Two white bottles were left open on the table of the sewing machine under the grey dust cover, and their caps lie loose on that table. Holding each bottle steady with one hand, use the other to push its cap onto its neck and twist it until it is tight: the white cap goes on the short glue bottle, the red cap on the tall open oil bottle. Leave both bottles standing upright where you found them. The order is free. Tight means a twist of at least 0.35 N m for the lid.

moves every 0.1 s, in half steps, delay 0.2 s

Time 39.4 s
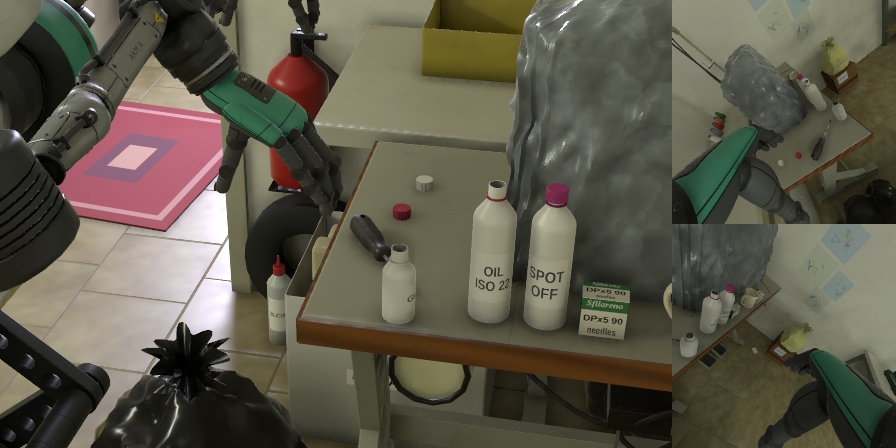C530 R479637509500600500597500477096t515488623i521606624m504606625r487607622l472604602e432599431 L470632620499600500403499523096t515512623i521394624m504394625r487393622l472396602e391641647

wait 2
Ri501500500r500489501l500498501
Ri502500500m501500500r500458494l502476507
Rm502500500r502436467l506446496
Rm502500500r503447447l507438468
Ri501500500r502475452l504461454
Rl501487464
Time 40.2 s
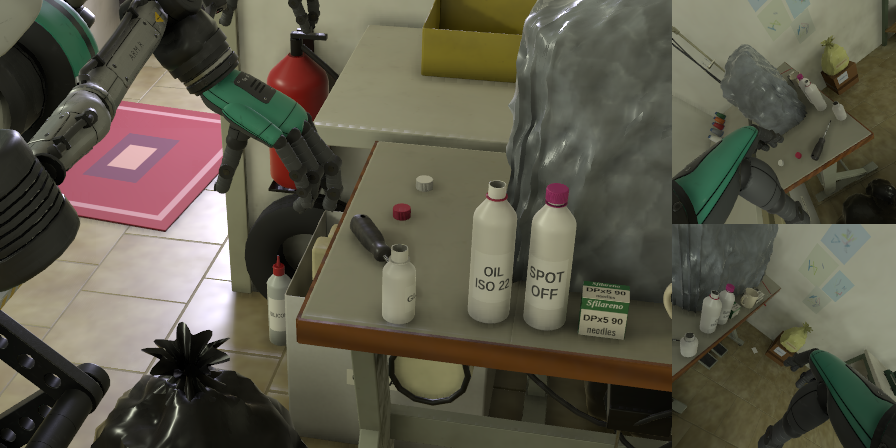C530 R479637509500600500597500477096t515488623i523605624m505606625r488552605l476565606e432599431 L470632620499600500403499523096t515512623i521394624m504394625r487393622l472396602e391641647

Rl501500485
Ri500498501r500500498l501500494 Lm500501500r500501500
R503508503505500498500t500506501i500491501m500494500l501500496 L510510507500496500500t500494501i500506501m500506500r500506500l500504502
R508518510513502495500t500511501i500486501m500488500 L526528514500488500500t500489501i500511501m500512500r500512500l500509504
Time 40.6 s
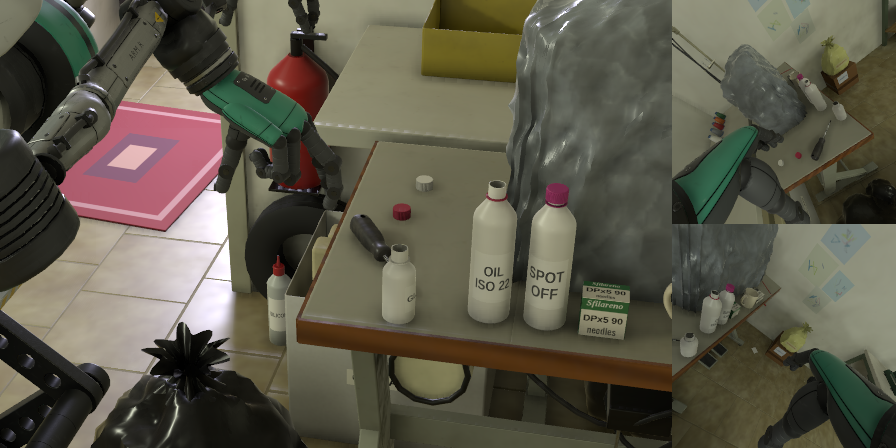C530 R479637509500600500597500477096t515488623i524605624m506606625r490540567l478539563e432599431 L470632620499600500403499523096t515512623i521394624m504394625r487393622l472396602e391641647

R515532516520502494500t500511501i500488500m500488500 L544546525500480500500t500489501i500512501m500512500r500512500e505512498
R519542520527502490500t500512500i500490499m500488500 L560560532500474500500t500487500i500512500m500512500r500512500
R520550523531504490500t500513500i500490500m500488500 L567568535501472498500t500488500i500511500m500512500r500512500l501505503e512508499
R522548523534504489500t500511500i500495500m500489500 L568570538503470499500t500488500i500511500m500512500r500512500l501510503e518508499
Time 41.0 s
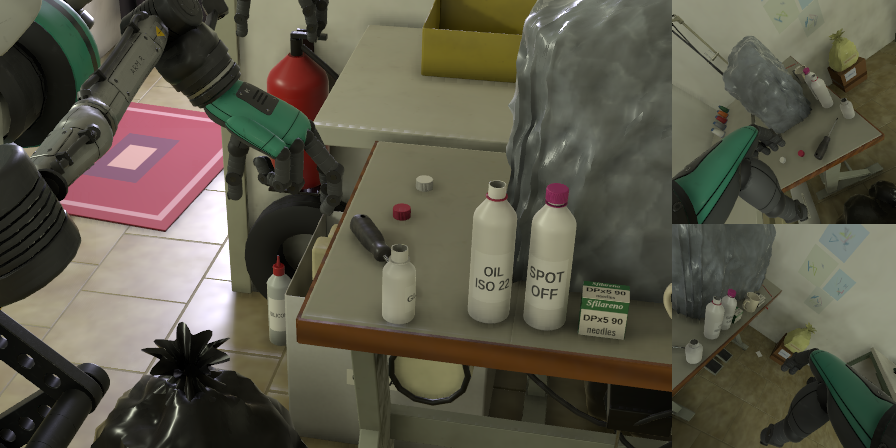C530 R481642512504599511597499476079t515499624i523591625m506595625r490540567l479539560e433605429 L477639624499600500401499513080t515501624i521406626m504406625r488405622l472404606e391642647

R521550525534504489500t500506500i500496500m500495500 L568568538503470499500t500488500i500511500m500512500r500511500l501513503e519500502
R520552524532504488500 L568570538501470498500t500490500i500504500m500502500r500505500e523498502
R521552525532504488500t500507500i500495500m500498500r500501498l500500499 L568572538501470498500t499500500i500501500m500501500l500502500e528498502
R521552525534502489500t500501500i500499500m500498500r500501500 L569570536501470498500t500501500i500501500m500501500r500502500l500503500
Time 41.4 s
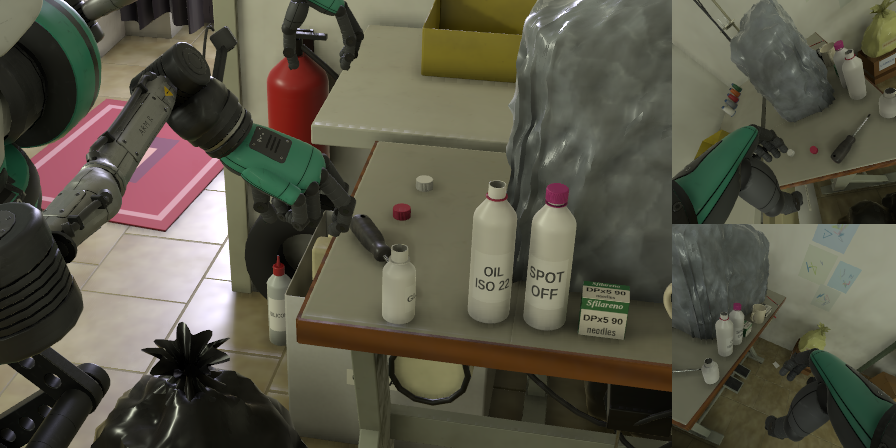C530 R486653518512593535596498473059t515510624i523584625m506584625r490540567l479539560e433615425 L492654632499600500400499491052t515487624i521420626m504420625r488419622l473415609e396642647

R522552523534504489500t500505500i500497500m500497500r500500499 L569568536501470498500t501490498i500508499m500506499
R522554523534504489500t500498500i500501500m501500500r500500501 L568570538501470498500t500498500i500503500m500502500l500502500
R521552525532504488500t500498500i500501500l501500501 L568568538502470496500t500493500i500504500m500502500l500501500
R521554525532504488500m500501500e495566502 L569568536502470496500t499504501i500498501
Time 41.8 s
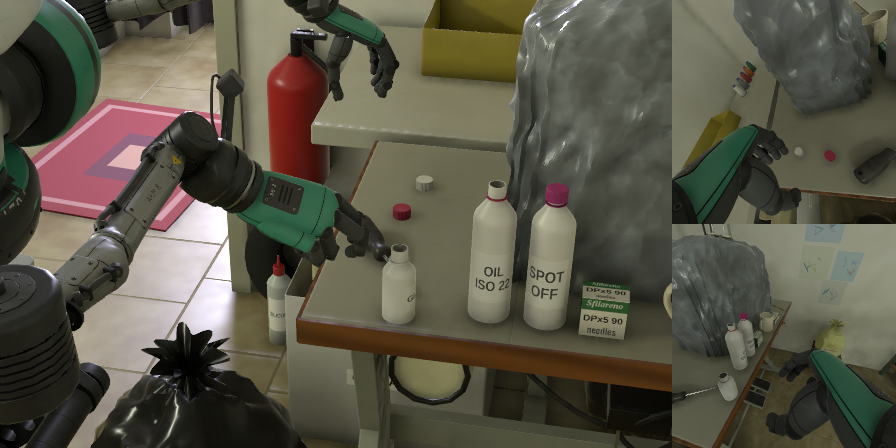C530 R491664524520581556595497470052t515514624i523581625m506582625r490540566l478539559e432629423 L507669639499600499405498470043t515481624i521424625m504423625r488422622l473419609e404638648

R521554525534504489500e493570506 L569568536501470498500t500503500i500498500
R521554525534504489500e490576508 L569568536501470498500i500498500
R521554525532504488500 L559570529501476498500
R523554526532504488500 L541572521502484496500m500499500
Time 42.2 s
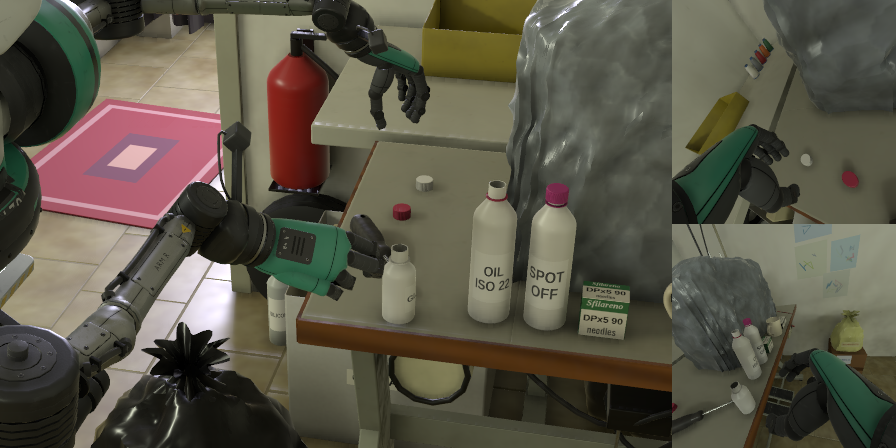C530 R496674531527563573594498466056t515512624i524582625m506582625r490540566l479539560e431644424 L522684647499600499414499449044t515483624i521423626m504423625r488422622l473420609e419631646

R521554525532504488500 L521568512502490496500
R521554527535504487500e464606536 L509556504e530484487
R521552527532504488500e450612545 L502536501
R520550524529504489500e444608555 L500512500
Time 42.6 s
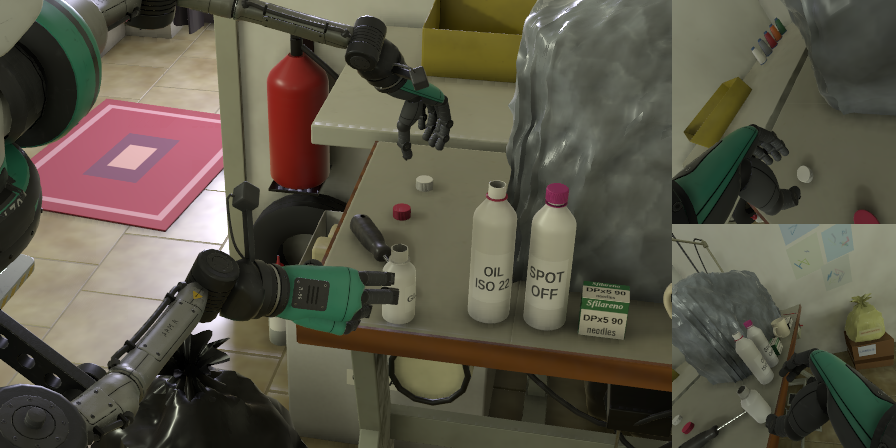C530 R501685537533542585593498464056t515511624i523582625m506582625r490540566l479539560e426663430 L530700651500600500420500440046t515484624i521423626m504422625r488422622l473420609e429626643

R516540518524504491500e443590557 L498504499
R511534514519504493500e445574556
R510522507513504495500e461548541
Re482522520
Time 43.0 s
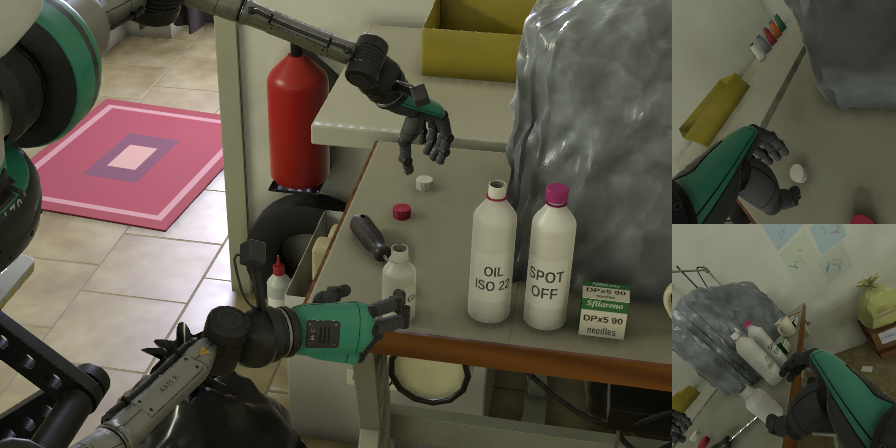C530 R505694543537522590593500462056t515511624i523582625m506583625r490540566l479539560e414683441 L530703651500600500420500440046t515484624i521423626m504422625r488422622l473420609e430625643

hold
hold
hold
hold
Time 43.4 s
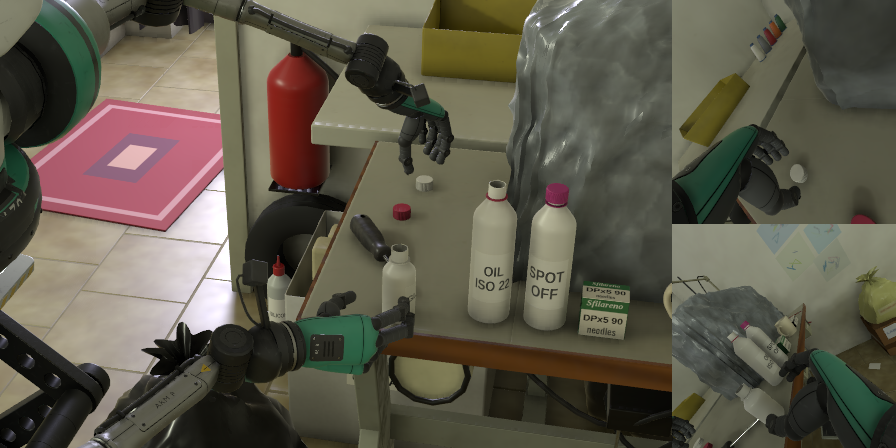C530 R506696543539517591592500461056t515511624i523582625m506583625r490540566l479539560e412685444 L530703651500600500420500440046t515484624i521423626m504422625r488422622l473420609e430625643

hold
L502504496
L501508494
L501508494
L503508495
L502510496
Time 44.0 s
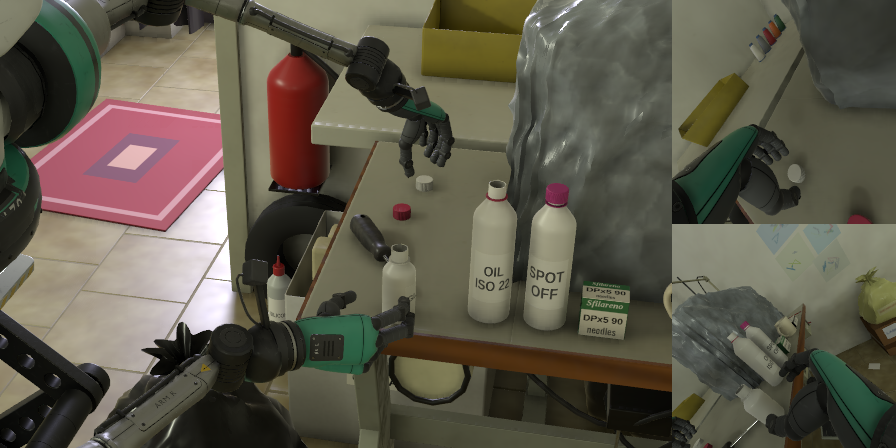C530 R506696543539517591592500461056t515511624i523582625m506583625r490540566l479539560e412685444 L530704650500600500420500440046t515484624i521423626m504422625r488422622l473420609e431625642

L501512498
L500510500
L500510500
L500510500
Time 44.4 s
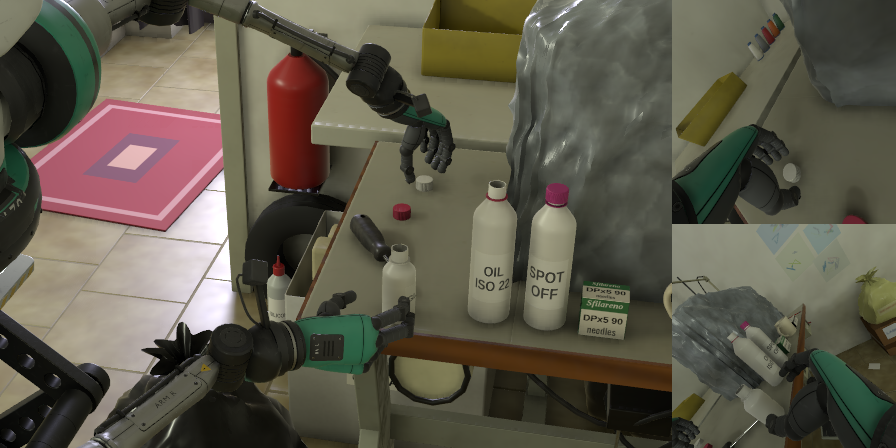C530 R506696543539517591592500461056t515511624i523582625m506583625r490540566l479539560e412685444 L530707650500600500420500440046t515484624i521423626m504422625r488422622l473420609e432624641

L500510500e511492496
L500510500
L500510500
L498512499
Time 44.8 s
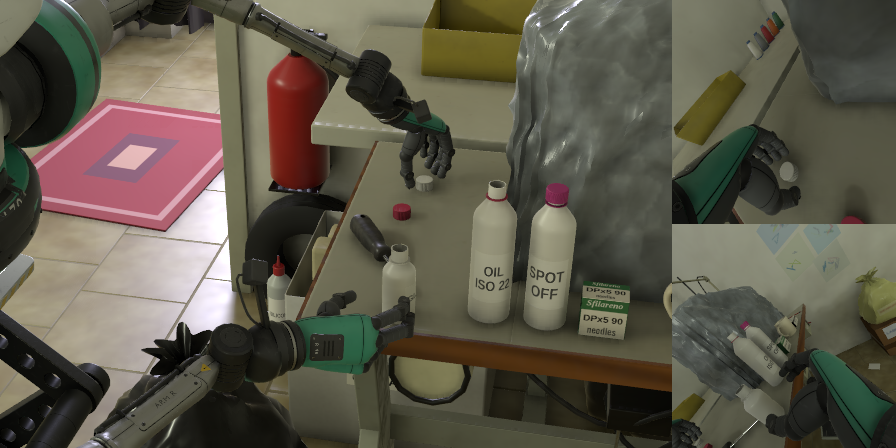C530 R506696543539517591592500461056t515511624i523582625m506583625r490540566l479539560e412685444 L530709650500600500420500440046t515484624i521423626m504422625r488422622l473420609e434623640

L498510499
L500510500
L500510500
L500510500
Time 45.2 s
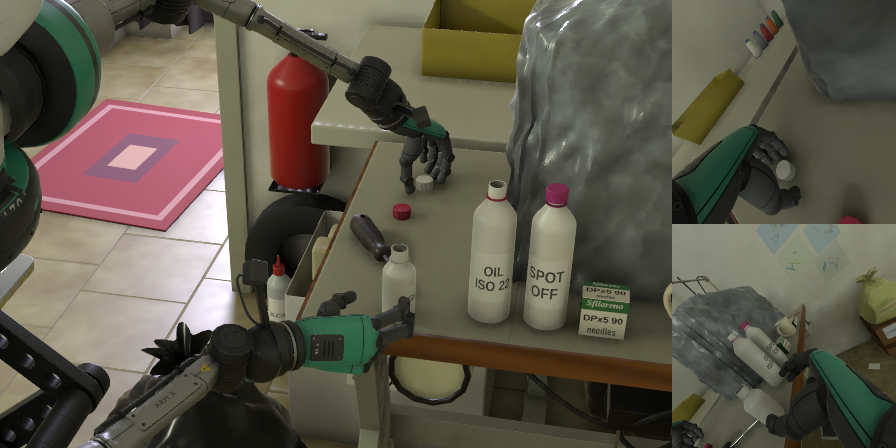C530 R506696543539517591592500461056t515511624i523582625m506583625r490540566l479539560e412685444 L530712650500600500420500440046t515484624i521423626m504422625r488422622l473420609e435623640

L497500501
hold
hold
hold
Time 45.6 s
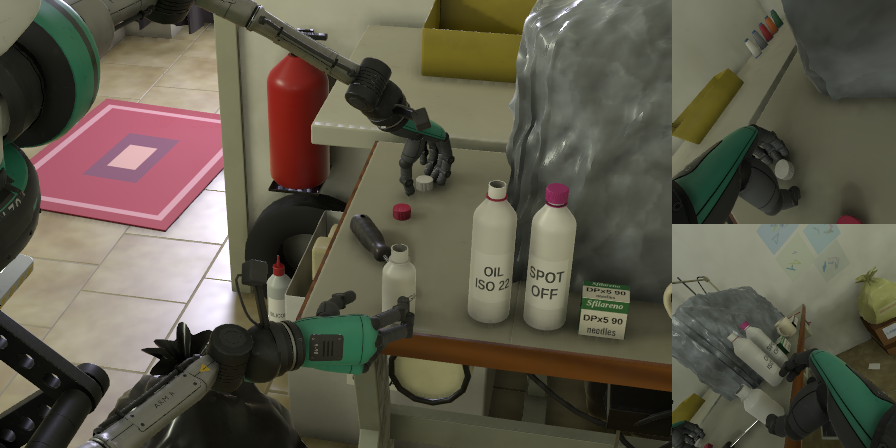C530 R506696543539517591592500461056t515511624i523582625m506583625r490540566l479539560e412685444 L530712650500600500420500440047t515484624i521423626m504422625r488422622l473420609e435623640

L500500500
hold
L500498500t500499501
L500496500
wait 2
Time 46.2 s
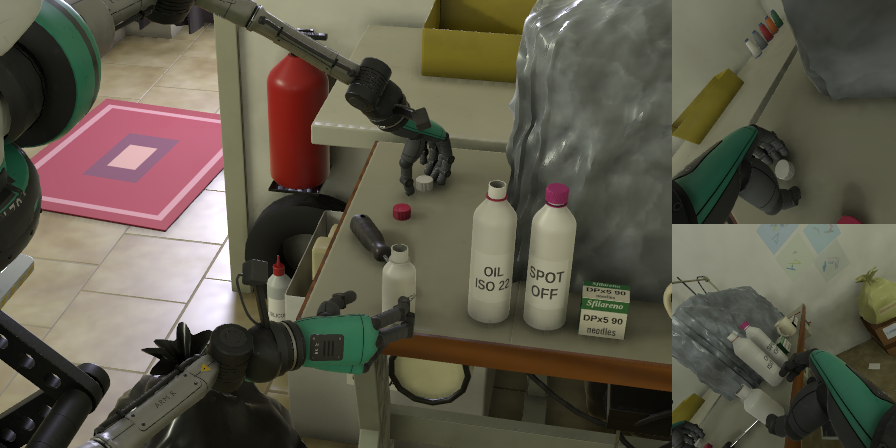C530 R506696543539517591592500461056t515511624i523582625m506583625r490540566l479539560e412685444 L530712650500600500420500440046t515484625i521423626m504422625r488422622l473420609e435623640

L500498500t500500499
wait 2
R509502524e499512530 L498498504t500495500i500505500m500504500r500505500l500504500
R517506550e504518559 L499498506t500489500i500510500m500510500r500510500l500509500
R520510562e513512568 Lt500489500i500513500m500512500r500512500l500511500
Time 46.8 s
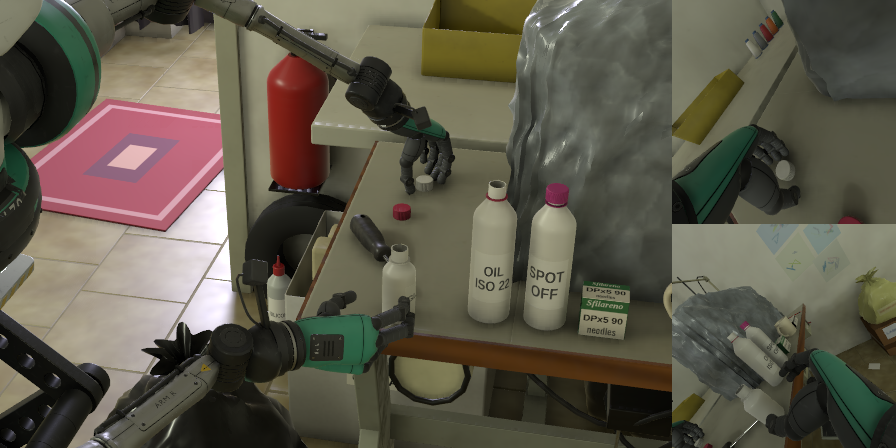C530 R507696545539517591592500461056t515511624i523582625m506583625r490540566l479539560e412686446 L530711650500600500420500440044t515483624i521424626m504423625r488423622l473420609e435623640

R522510557 Lt500490500i500512500m500512500r500512500l500511500
R518508546 Lt500495500i500506500m500505500r500505500
R514506533 Lt500503500i500501500m500505500r500505500l500505500
R510504527 Lt501488497i500507498m500503499r500505500l500506500
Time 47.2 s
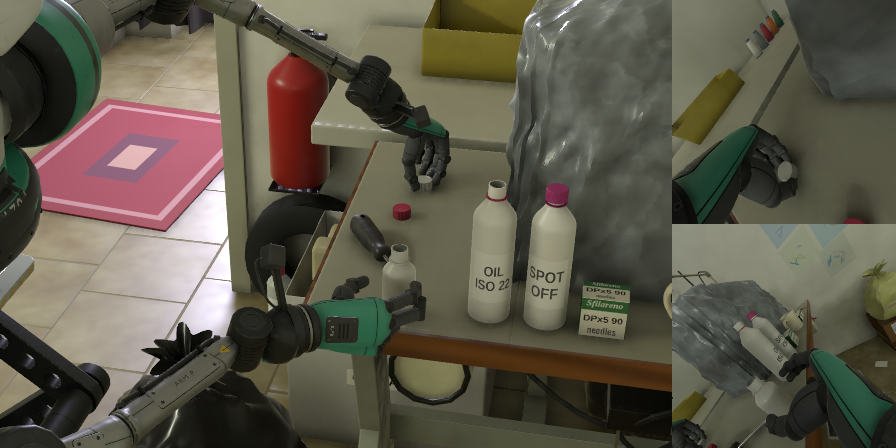C530 R511698557538517591592500461056t515511624i523582625m506583625r490540566l479539560e415688459 L530711651500600500420500440022t515473625i521436626m504435626r488436622l473433609e435623640

R509504524 Lt503475491i499514495m500506497
Lt503471489i499515494
Lt502475491m500507497
Li499517494m501510496r500502500l500502500
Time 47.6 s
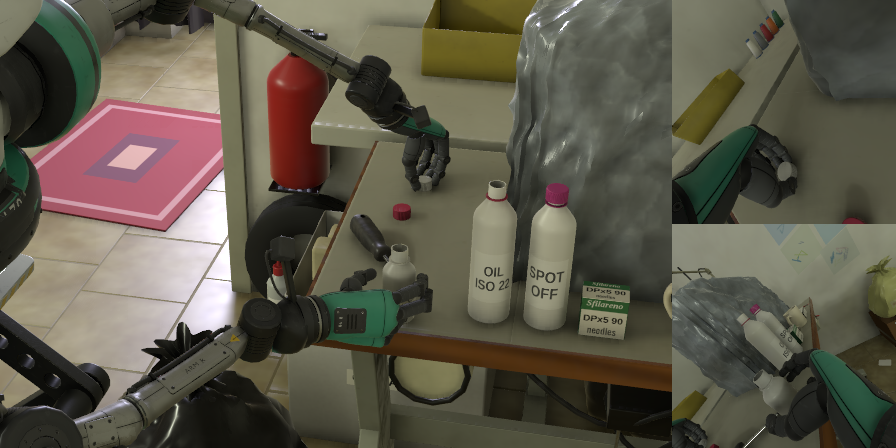C530 R513699562538517591592500461056t515511624i523582625m506583625r490540566l479539560e416688465 L530711651500600500420500440019t516470623i521437626m504435625r488441622l472439609e435623640

Li499518494
Rt500503500i500497500m500497500 L500496500t501478492
Rt500505500i500495500m500495500 L500474500500494500500i499516495m501509497
Rt500505500m500495500 L498452495500488500500t501479493i499515495
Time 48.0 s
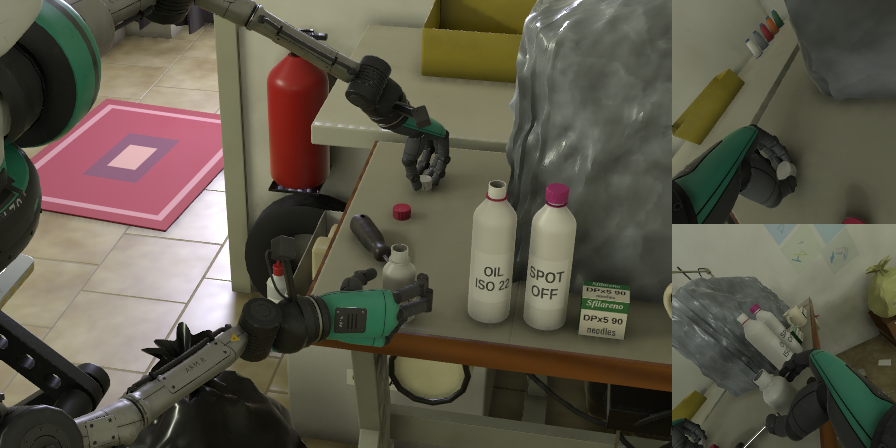C530 R513699562539517591592500461055t515512624i523582625m506582625r490540566l479539560e416688465 L530711651500600500420500440019t516470624i521437625m504435625r488443622l472441609e435623640

R500498500t500505500i500495500m500495500 L494442471500482500500t501480493
Rt500504500i500495500m500495500 L490446445500478500500
Rt500504500m500495500 L488456422500476500500t502479493i500515495
Rt500504500i500495500m500495500 L485466407499476502500
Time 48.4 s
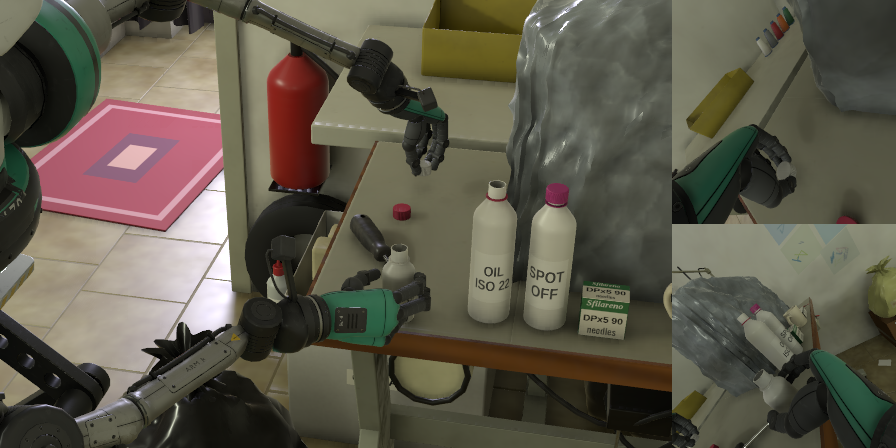C530 R513699562539517591592499461043t515518624i524575625m506576625r490540566l479539560e416688465 L529700645501600500428500430019t515470624i521437626m504435626r488443622l472441609e432622642

Rt500499500i501500500m500499500 L484468400499476502500t501480494
Rt501513498i499494499m500494498r500500498l500500498 L483468398499476502500t501481494i499514496m500509497
Rt502527493i499488497m500488496r500500497l500500497 L483470398500474500500i499513496
Rt503537487i498482495m500483493 L483470398500474500500t502481494i499512496m500508497
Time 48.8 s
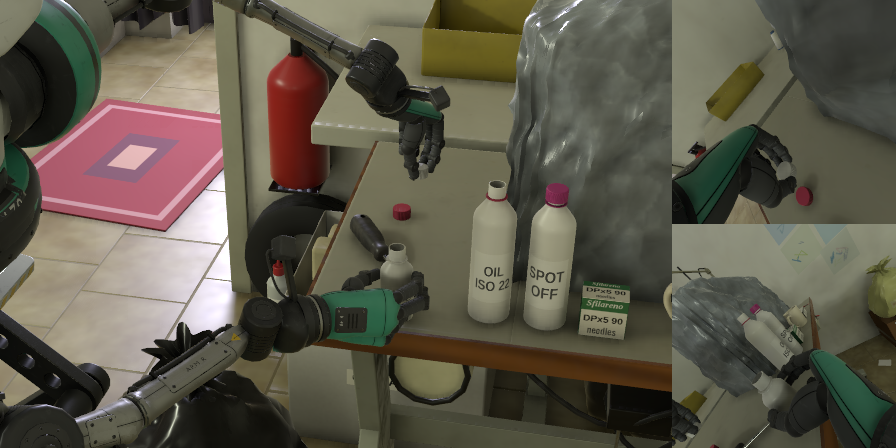C530 R513699562539517591592500461040t515518624i524573625m506573626r490540566l479539560e416688465 L525693625500600500442500419019t515471624i522438626m504435626r488443622l472441609e437617638

Rt503535488r500500497l501500497 L483470398497476501500t502482494i499511496e548470458
Rt503536488i498480495m499481493r500500497 L483470398497476501500t502483495m500507497
Rt503535488l501501497 L483472399499476502500
Ri498481495r500500497 L483472399499476502500i498510497
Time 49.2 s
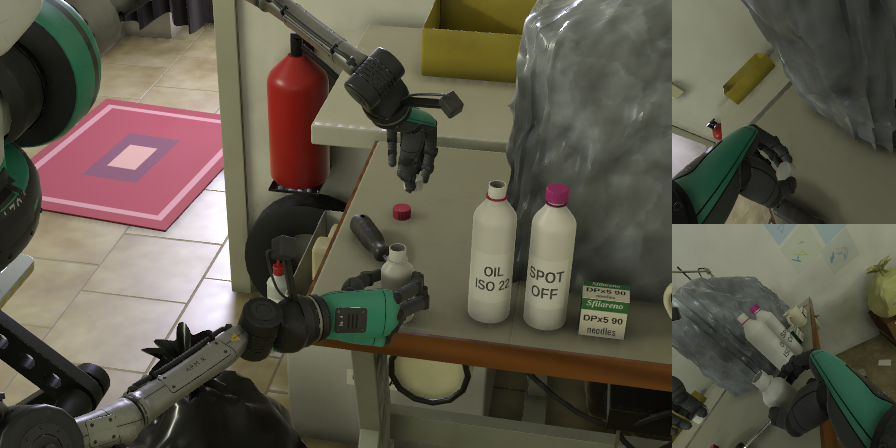C530 R513699562539517591592500461036t515521624i524573625m507573625r490540562l479539556e416688465 L522686604501600500458500409019t515471624i522438626m504435626r488443622l472441609e446610629

Rl500500498 L482470397497474501500
Rr500501497l500500498 L483470398497474501500
L483470398499476502500
L483472399499476502500i500512496
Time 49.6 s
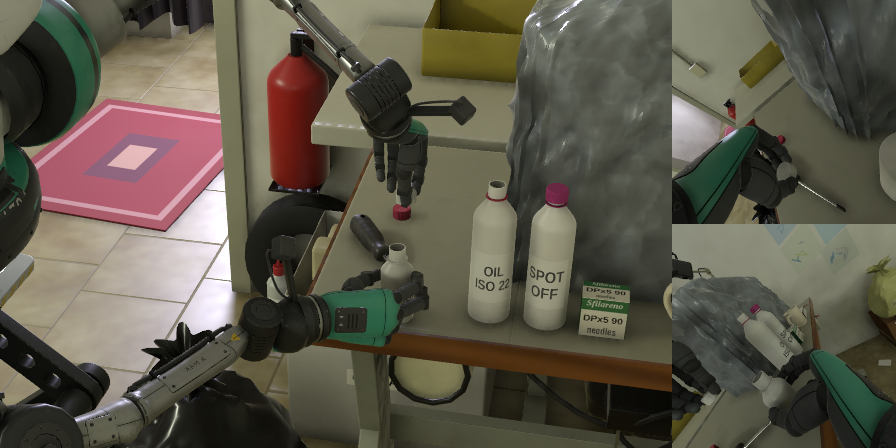C530 R513699562539517591592500461036t515521624i524572625m506572625r490540559l479539553e416688465 L518680583501600500476500403019t515471624i521437626m503436625r488443622l472441609e456603616

Rt504536487r500501498l500501499 L483476408497476501500
L487484423497480501500
L492506455499488502500
L495528482t501481494e514520484
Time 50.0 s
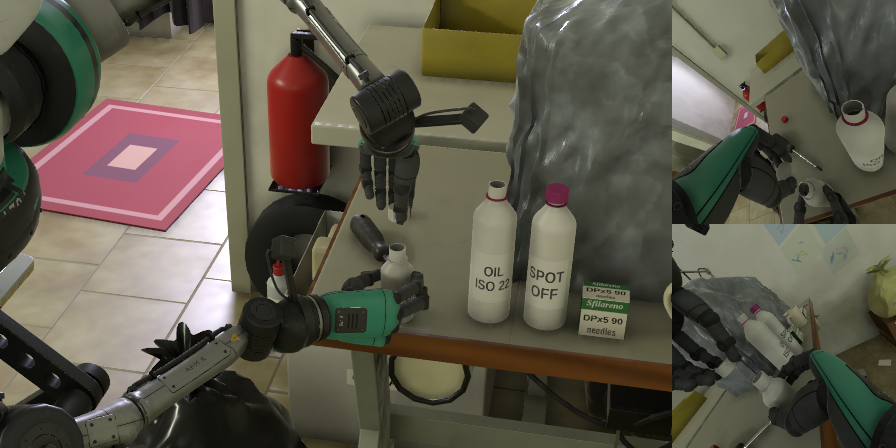C530 R513699562539517591592500461036t515521624i524572625m506572625r490541557l479540552e416688465 L514675564500600500493500400019t515471624i522438626m503436625r488443622l472441609e463600601

Rr499501499l500501499 L499524497e507518499
L500510500e502506501
L500498500
hold
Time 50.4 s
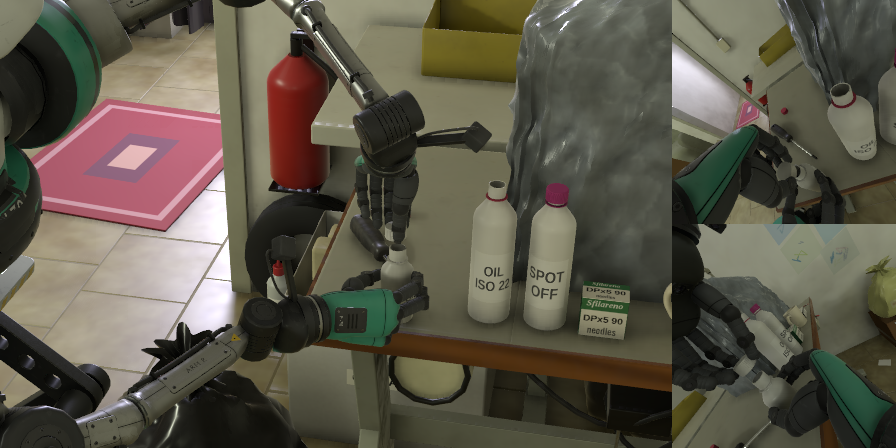C530 R513699562539517591592500461036t516521624i524572625m506572625r490542556l478541551e416688465 L514679561499600500495500400019t515471624i522438626m503436625r488443622l472441609e465603599

hold
hold
L501502503
L500504504
